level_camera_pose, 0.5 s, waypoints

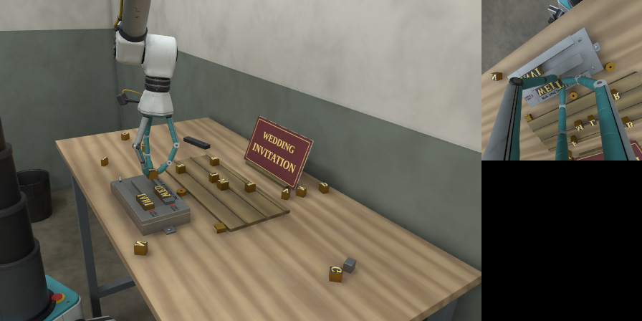R -214 436 929, -11 99 -8, 46 12 88, 16, tips 0 -18 199, 6 4 197, -15 10 200. Base. Camera 529, 1 40 92, 100 -3 0
R447609482489599492546512588016t500500500i500500500m500500500 B500500500

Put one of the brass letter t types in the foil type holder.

R441613471488599491547514587001t500509497i498499499m509488496
